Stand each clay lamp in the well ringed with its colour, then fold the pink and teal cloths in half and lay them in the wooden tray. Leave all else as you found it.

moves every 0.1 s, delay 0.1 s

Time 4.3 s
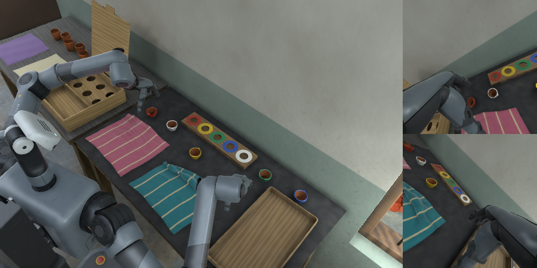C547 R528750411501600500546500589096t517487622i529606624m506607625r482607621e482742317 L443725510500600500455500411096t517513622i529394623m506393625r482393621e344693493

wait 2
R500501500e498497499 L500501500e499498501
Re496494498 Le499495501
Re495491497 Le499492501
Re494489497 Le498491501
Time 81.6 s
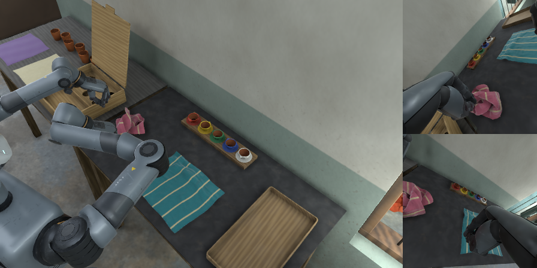C547 R411736462500600500595500532000t519547617i524553625m506539617r487551621e462688403 L392736518500600500405500469000t514456621i524450625m506447626r487448621e298711463

Rt499496500i499489496m500508505
Rt498489503i499494499m500509506 Lm500499500
Rt497484504i500499500m500510506 L500500500i500496501
R500500500
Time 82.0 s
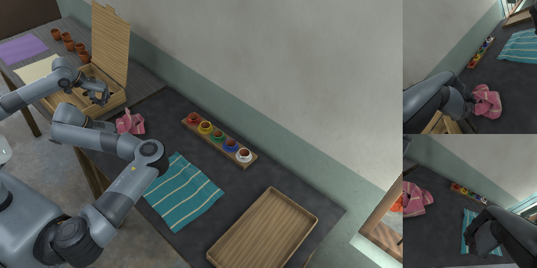C547 R411736462500600500595500532000t519541618i524551625m506545622r487551621e462688403 L392736517500600500405500469000t513457621i524451624m506446626r487448621e298711463

Rt498490503i500503501m500504502 Lt501501499m500501499
Rt499499502m500502501
Ri500501500 B502500499
Rt500503501 Li500495501m500501500 B512500499
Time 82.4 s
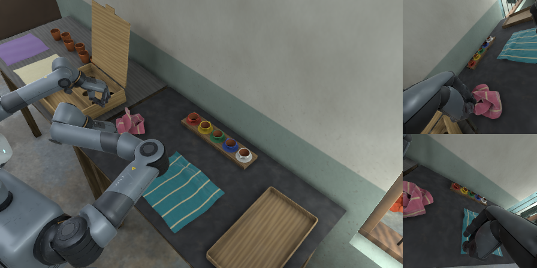C547 R411736462500600500595500532006t516530622i524554626m506551625r487551621e462688403 L392736518500600500405500469000t513458620i524451624m506447625r487448621e298711463

Rt501503501i500499500 B527500500
Rt501504500 Lm500501500 B537500502
Rt501504500 B538500504
Rt500504500i500499499 Lm500501499 B529500504
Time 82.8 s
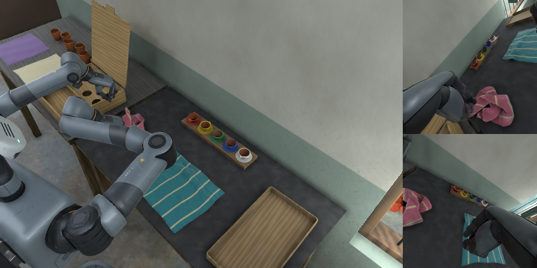C547 R418736472500600500595500531002t517534623i524553626m506551625r487551621e468688411 L400736528500600500405500469000t513459620i524451625m506447626r487448621e304711472

Rt500504501i500498499 B513500504
Rt500504501 Lm500501499
Rt500504500
Rt501506498i500497499m500499499
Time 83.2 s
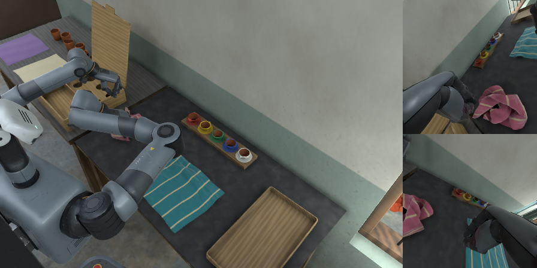C547 R420736478500600500595500533000t517538624i524551625m506551625r487551621e471688419 L401737533500600500405500468000t513459620i524450625m506447625r487448621e306711477

Rt503521492i499488495m500494497 Lm500502499
Rt505533483i498480490m500490495 Li500496501
Rt504527487i499484492m500493496
Rt503517492i499489495m500496498 Lm500502500
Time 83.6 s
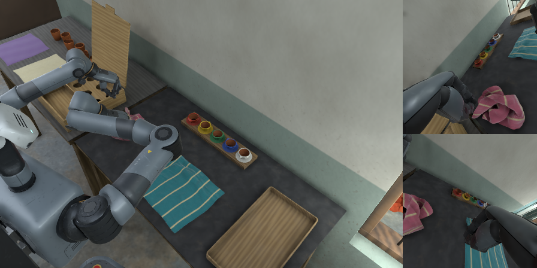C547 R420736478500600500595500532000t516544622i524551625m506549624r487551621e471688418 L402737533500600500405500468000t513459620i524451625m506448625r487448621e306711477

Rt502508496i499493497m500498499
Rt501500499i500498499m500501500
Rt500497500i500500499r500501500 Lt501499501i501493502
R501503503500498500500t500492500i501507501m500508501r499507500e501497499 L501503503t500506502i501487503m500495500r499494501
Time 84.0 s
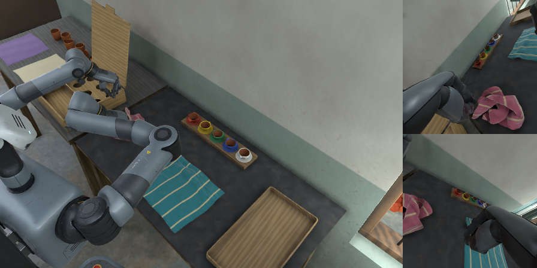C547 R420736477500600500595500532000t516541622i524551625m506550624r487551621e471688418 L401736532500600500405500469000t513459620i524450625m506448625r487448621e307711478

R501504504501495501500t500482501i502517502m500514501r499515501e502494498 L501504503t500519502i502480503m500488501r499487501
R501506505503492502500t500477501i502525501m500522501r498524501e507497495 L501505504t500526501i502476501m500478500r498477501
R502510507504489502500t500481501m500516500r498518500 L502507506t501521500i502480499m500484499r498482500
R503514511505486503500t500490500m500513500r499511499 L503511509500501500500t501511500m500487499r499488499
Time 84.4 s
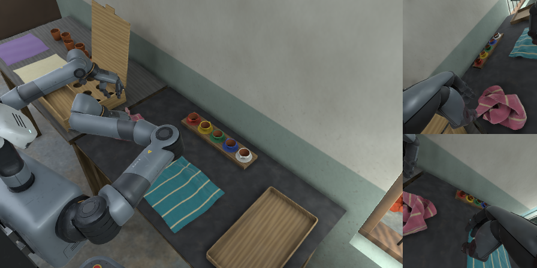C547 R420738479499600503591500541031t516522623i526571626m506568625r485570622e473687417 L402738534500600500405500469032t514479622i526429628m506432626r485431622e308711478

R503515514506484504500 L503512511i501495498
R503516514506483504500 L502513511t501500501i500499499
R503516513506482504500 L503512510r500499500
R503515513505483505500t501501500i500499499 L503512510500501500500t501499501
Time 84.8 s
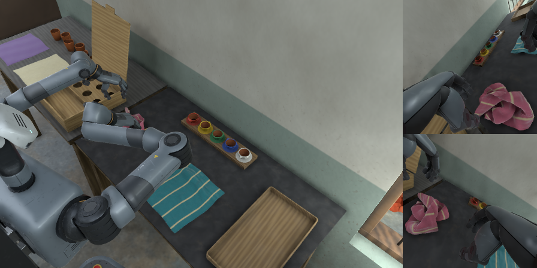C547 R422745486492599510578500562045t516516623i526578625m506577625r485577621e479690413 L403744539500600500405500469046t515485623i526422626m506424625r485424621e311714479

R503516514505483505500e514507487 L503512510
R504516515505483506500 L502513510t501499500
R504516515504483506500 L502513511i500501499
R504516514504483506500 L503512511501501500500t501499500
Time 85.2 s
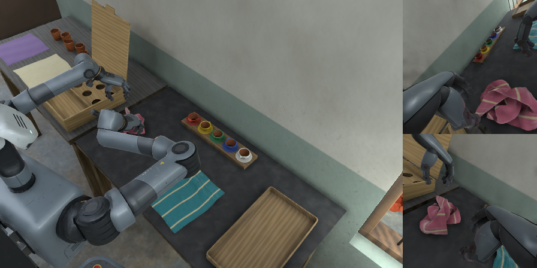C547 R423752492482597513560500580044t517517623i526577624m506577625r485577621e485694407 L404749543500600500405500470045t516484623i526422625m506424625r485423621e314716480

R504516514504483507500 L503512510
R504516515503483507500 L502512510
R504515516503483507500 L502512511500501500500
R503515516503483507500e502505497 L503513511
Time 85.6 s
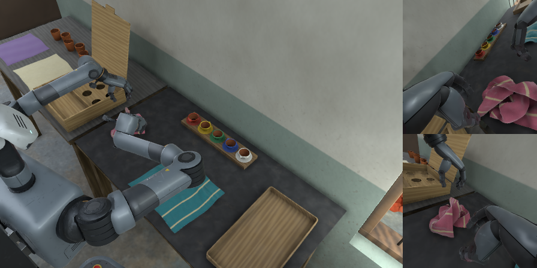C547 R424759498470595511536500593044t517517623i526577624m506577625r485577621e489700402 L405755548500600500404500471044t516484623i526423624m506424625r485423621e319718481

R503516515502483507500e499502501 L503512510
R503514514501485506500 L502511509
R503511512501488505500 L502509508
R502508509501492504500 L501506505
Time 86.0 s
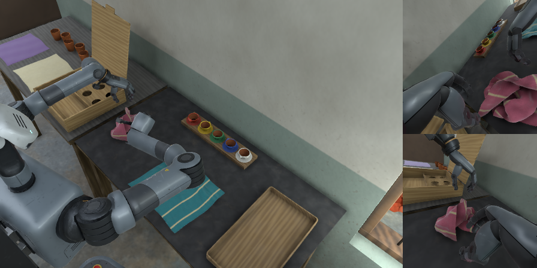C547 R425765505460591505512501599044t517517623i526577624m506577625r485577621e489701402 L406760552500600500404500472044t517484623i526423624m506424625r485423621e324719481

R502504505501495503500 L500503503
R501501502 L500502501
R500500501500499500500
hold
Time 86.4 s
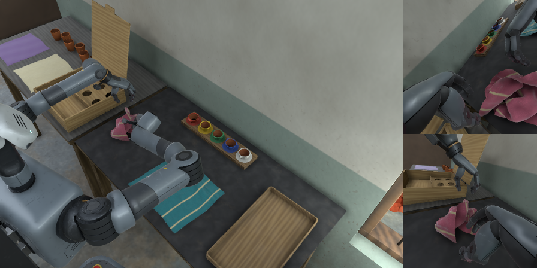C547 R425767507457590502505500600044t517517623i526577624m506577625r485577621e487701404 L407762554500600500404500472044t517484623i526423624m506424625r485423621e325719482

hold
R498502500 L500503500
R494505501 L500507500
R489509502 L499512499
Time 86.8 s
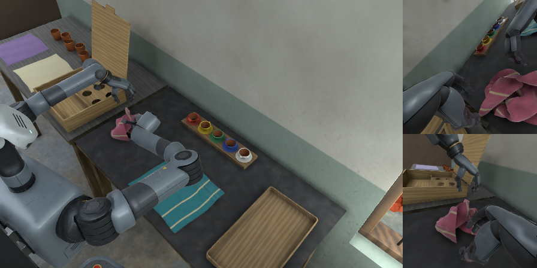C547 R425768507457590502505500600044t517517623i526577624m506577625r485577621e487701404 L407762553500600500404500472044t517484623i526423624m506424625r485423621e325719482

R485512503 L498516499
R483512503 L499519500
R483510503 L499519500
R484507502 L500517499
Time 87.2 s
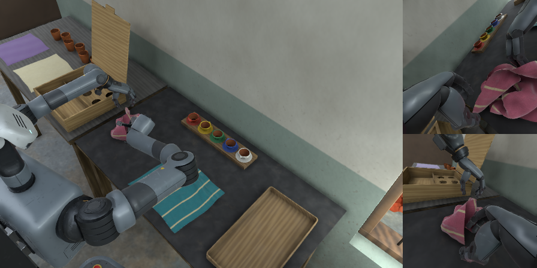C547 R418772508457590502505500600044t517517623i526577624m506577625r485577621e484705407 L406770553500600500404500472044t517484623i526423624m506424625r485423621e326722481

R485504501 L500514499
R489501500 L500510500
R493500500 L500507500
hold
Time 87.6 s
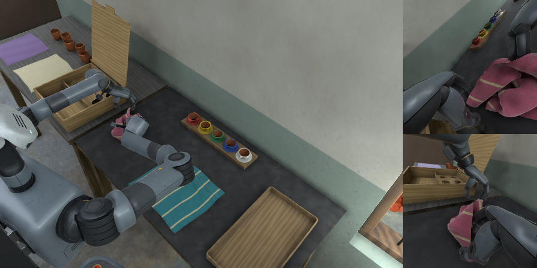C547 R413774509457590502505500600044t517517623i526577624m506577625r485577621e481709409 L406776553500600500404500472044t517484623i526423624m506424625r485423621e326725480

R499500500
R500500500 L500500500
hold
hold
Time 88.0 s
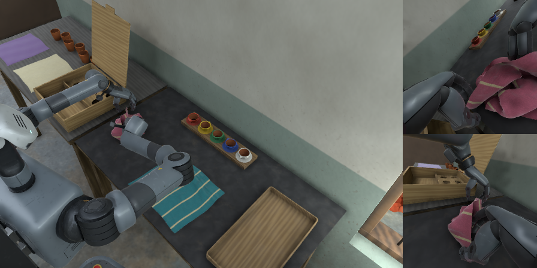C547 R412774509457590502505500600044t517517623i526577624m506577625r485577621e480709410 L406776553500600500404500472044t517484623i526423624m506424625r485423621e327725480

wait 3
R500500498t500505500i500496500m500494499r500495500 L500499499t500495500i500505500m500506499r500505500
R499500496 L500499498
R499500496i500496500m500494499r500494500 L500499497m500506500r500505500
R499500496t500503500i500496500m500495500r501494500 L501498497t500496500i500504500m500505500r500505500
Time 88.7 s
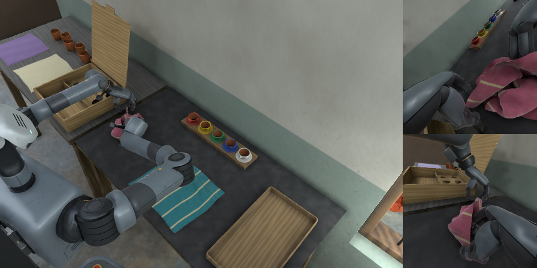C547 R412774508457590502505500600037t517520623i526574624m506573624r485573621e481709409 L406776553500600500404500472037t517480623i526427624m506428624r485427621e326725480

Rt500503500i500496500m500496500r501494500e501496500 Li500504500m500505500r500505500
Ri500496500m500496500r501494500 Lt500496500i500504500m500505500r500505500
Rt500503500i500496500m500496500r501494500 Lt500496500i500504500m500505500r500505500
Rt500503500i500496500m500496500r501494500 Lt500496500i500504500m500505500r500505500
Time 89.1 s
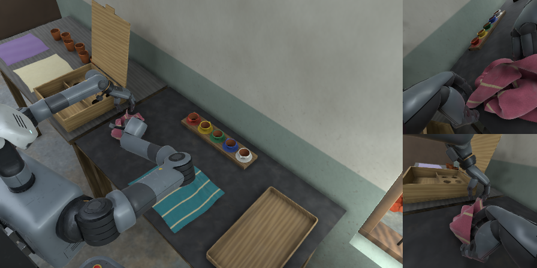C547 R411774507457590502505500600028t517523623i526569624m506567624r486566621e481709409 L406776552500600500404500472027t517476623i525431624m506434624r486433621e326725480

Rt500503500i500496500m500496500r501494500 Lt500496500i500504500m500505500r500505500
Rt500504500i500496500m500496500r501494500 Lt500496500i500504500m500505500r500505500
Rt500504500i500496500m500496500r501494500 Lt500496500i500504500m500505500r500505500
Rt500504500i500496500m500496500r501494499 Lt500496500i500504500m500505500r500505500
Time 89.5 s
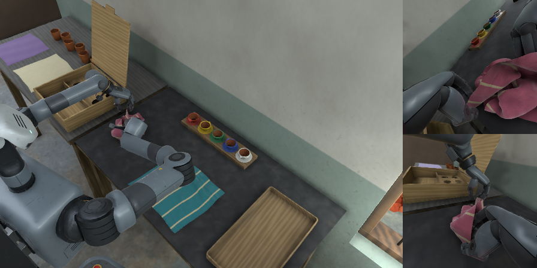C547 R412774507457590502505500600020t517527623i525564624m506562624r486558621e481709409 L406776552500600500404500472017t517472623i525436625m506440625r486439621e326725480

Rt500504500i500496500m500496500r501494499 Lt500496500i500505500m500505500r500505500
Rt500504500i500496500m500496500r501494500 Lt500496500i500505500m500505500r500505500
Rt500504500i500496500m500495500 Lt500495500i500505500m500504500r500505500
Rt500504500i500495500m500495500r500496500 Lt500495500i500505500
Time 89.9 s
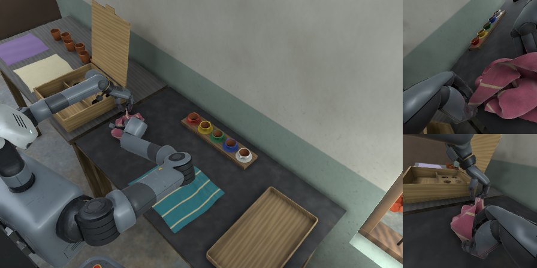C547 R412774507457590502505500600010t517532623i525560625m506557624r487551621e481709409 L406776552500600500404500472007t517467623i525442625m506446625r487445621e326725480

Rt500504500i500495500m500495500 Lt500495500i500505500
Rt500504500i500495500m500495500 Lt500495500i499505500m500505500r500505500
Rt500504500i500495500m500495500 Lt500495500i499506500
Rt500504500i500495500m500496500 Lt500494500i499506499
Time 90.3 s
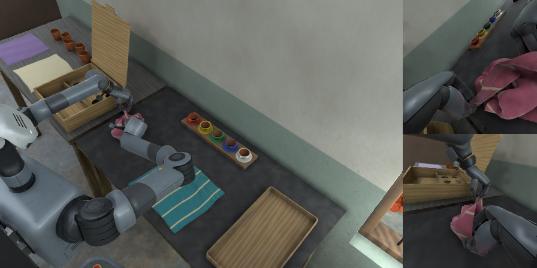C547 R412774507457590502505500600000t517536623i524554625m506551625r487547621e481709409 L406776552500600500404500472000t517462624i524447625m506449625r487449621e326725480

Rt500505500i499494499
Lt501488496i499507497m500505497
Rt501511497i499493498m500496498 Lt503480492i499512495m500507496
Rt502520493i499489496m500493496 Lt504474489i499515493m500509495
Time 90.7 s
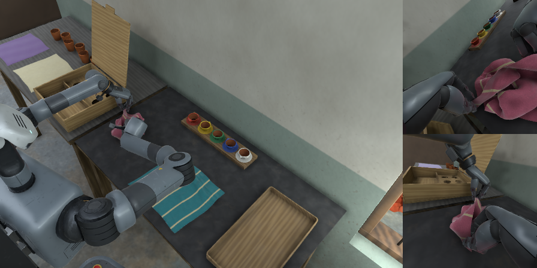C547 R412774507457590502505500600000t517535625i524551625m506550626r487547621e481709409 L406776552500600500404500472000t516462625i524448625m506451626r487453621e326725480

Rt503525490i499485494m500491495 Li499515494
hold
Lm500507496
Rt504523491
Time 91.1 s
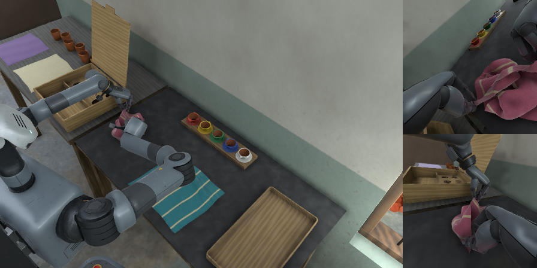C547 R412774507457590502505500600000t515538624i524550625m506549625r487547621e481709409 L406776552500600500404500472000t516461624i524449625m506452625r487453621e326725480

hold
R500499500
R500497500 L500497500
R500493500 L500494500
R500488499 L500488500
R500484499 L500484500
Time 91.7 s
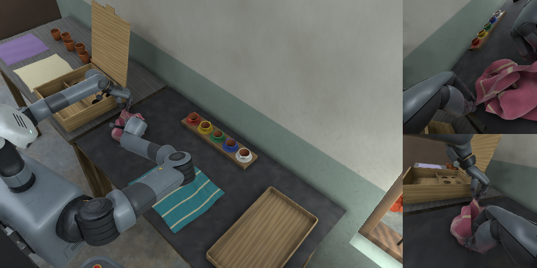C547 R412773507457590502505500600000t515538624i524550625m506549625r487547621e481708409 L406774552500600500404500472000t516461624i524449625m506452625r487453621e326725480

R501480500 L499479499
R502476500500501499500 L500476499e495489502
R505474499501503498500 L501474499500499499500e495488503
R510473499502505497500 L502473499500497498500
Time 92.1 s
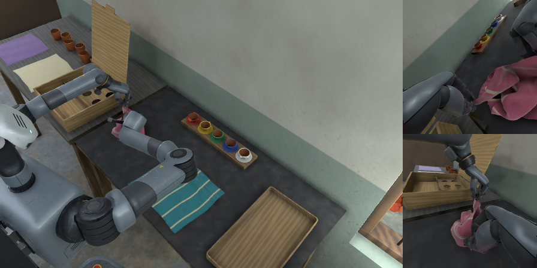C547 R412764507457590503506500600000t515538624i524550625m506549625r487547621e483703408 L406766552500600500404500472000t516461624i524449625m506452625r487453621e324721481

R515473499502507496500 L504473498501495497500
R519474498502508495500 L504473497501494497500
R522473498503510493500 L505473497501494496500
R525473498503512492500e508483491 L505472497502493495500
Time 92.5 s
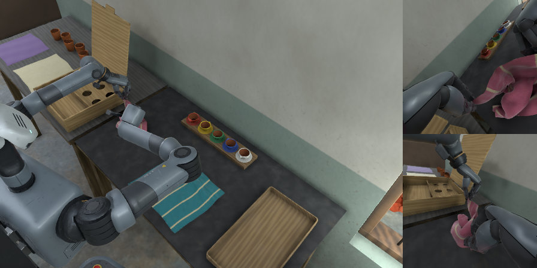C547 R418753507463592510516496599000t515538624i524550625m506549625r487547621e487697405 L408754551504600501406504466000t516461624i524449625m506452625r487453621e321718481

R525474498503512492500e505480493 L506473496502492495500
R525473498502512491500e504482494 L505473496502492496500
R525474498502512491500e502485496 L506473497502492496500
R525473497502513491500e501482496 L506473496502492495500
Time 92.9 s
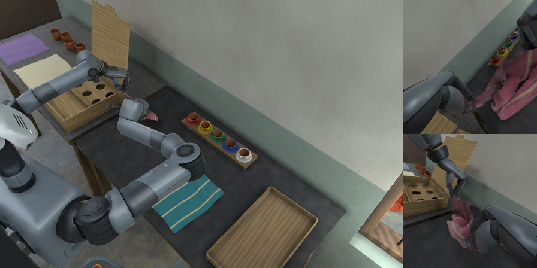C547 R430741506478596519533489594000t515539624i524550625m506548625r487547621e489690402 L410742550510599505411511455000t516461624i524449625m506453625r487453621e318716481

R526470497502513491500 L506473495502493496500
R527468495501513491500 L505471494503493496500
R527471495500513492500 L507470494503492496500
R525475499500513492500 L507473496503492496500
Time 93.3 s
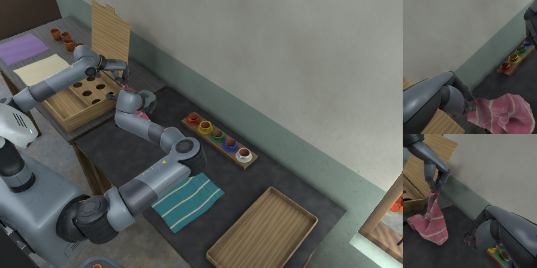C547 R442729505495597525549481585000t516541623i524549625m506546624r487547621e489682400 L413730549516598510418519446000t516460624i524449625m506453625r487453621e317714481

R523476502500513491500 L506475499503492496500
R523476501499513491500t501502499i500500499m500504500r500504500e492483504 L504476498503492496500
R520478499499511493500e492484504 L504478496502494497500
R516482499499509494500t501505499i500499499m500503500 L504481497502495498500
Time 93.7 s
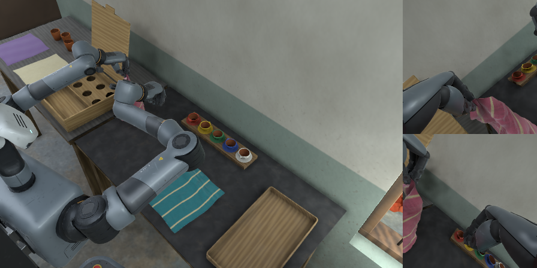C547 R454718505512597523563475574000t517541623i524550625m506547624r487548621e487676401 L416718548520597517427526437000t516460624i524449625m506453624r487453621e317712482

R512488500499507495500t501508498i500497499m500500499 L504487498502497498500
R508493501500504497500t500504499i500501500m500500501 L502493499501498499500
R504496500500502499500t500502499
Ri500501500 L500499500
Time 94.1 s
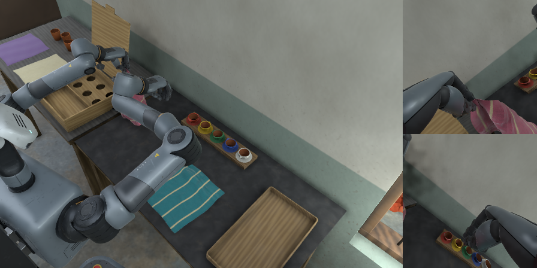C547 R459712505520596521568471567000t516540624i524550625m506550624r487551621e485672402 L418712547522596520431530434000t516460624i524449625m506454624r487453621e318711482

hold
hold
hold
hold
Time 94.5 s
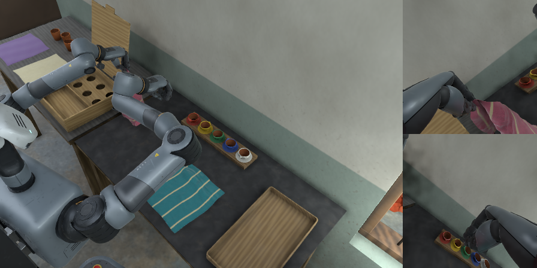C547 R460712504521596521569471567000t516538624i524549624m506550625r487551621e485672402 L418712547521596520431530434000t516460624i524449625m506454624r487453621e318711482

hold
hold
R500500500i500502500
Ri500502500
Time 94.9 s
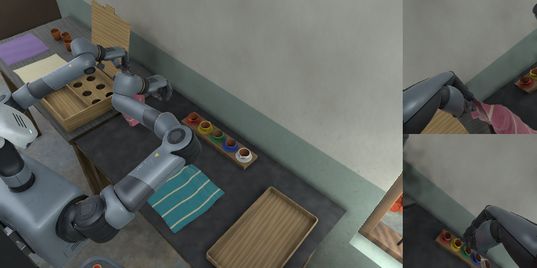C547 R459712504521596521569471567000t516538624i524549624m506550625r487551621e485672402 L417712547521596520431530434000t516460624i524449625m506454624r487453621e318711482

Ri500502500
Ri500502500
Ri500502500
Ri500502500
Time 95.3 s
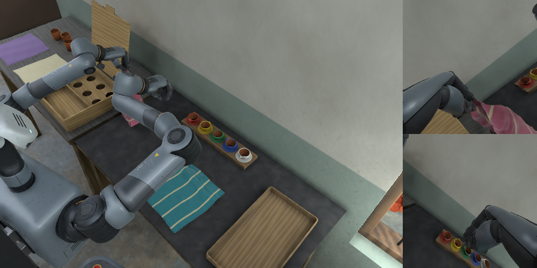C547 R459712505521596521569471567000t516538624i524549624m506550625r487551621e485672402 L418712547521596520431529434000t516460624i524449625m506454624r487453621e318711482

Ri500502500
Ri500502500
Ri500502500
Ri500502500
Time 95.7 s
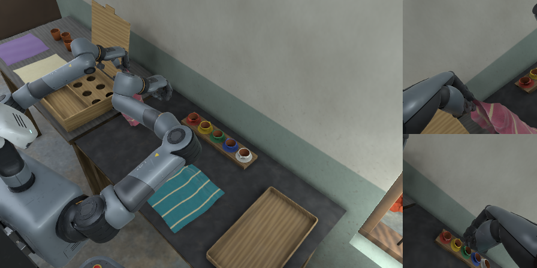C547 R459712504521596521569471567000t516538624i524549624m506550625r487551621e485672402 L418712547521596520431529434000t516460624i524449625m506454624r487453621e318711482

Ri500502500
Ri500502500
Ri500502500
Ri500502500
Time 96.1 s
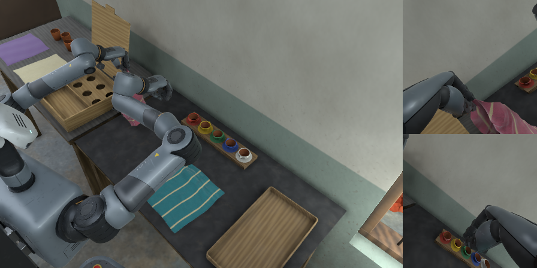C547 R459712504521596521569471567000t516538624i524549624m506550625r487551621e485672402 L418712547521596520431529434000t516460624i524449625m506454624r487453621e318711482

Ri500502500
Ri500502500
Ri500502500
Ri500502500
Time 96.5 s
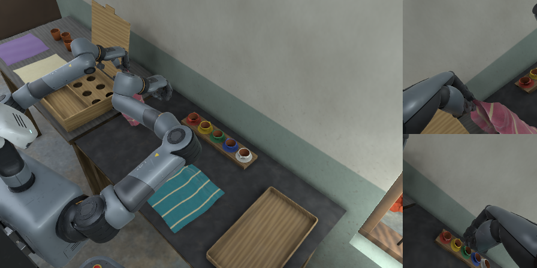C547 R459712504521596521569471567000t516538624i524549624m506550625r487551621e485672402 L418712547521596520431529434000t516460624i524449625m506454624r487453621e318711482

Ri500502500
hold
Rt500502499
hold
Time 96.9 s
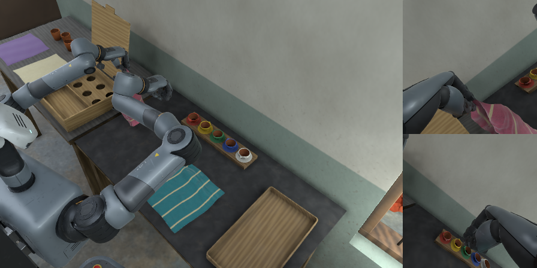C547 R459712504521596521569471567000t516538624i524549624m506550625r487551621e485672402 L418712547521596520431529434000t516460624i524449625m506454624r487453621e318711482

Rt500503499i500502500
Ri500502500
Rt501504499i500502500
Ri500502500
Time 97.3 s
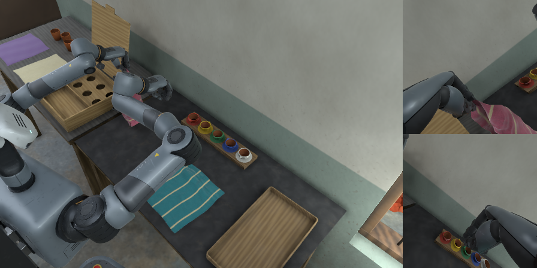C547 R459712504521596521569471567000t516538623i524549624m506550625r487551621e485672402 L418712547521596520431529434000t516460624i524449625m506454624r487453621e318711482

Ri500502500
Ri500502500
Ri500502500
Ri500502500
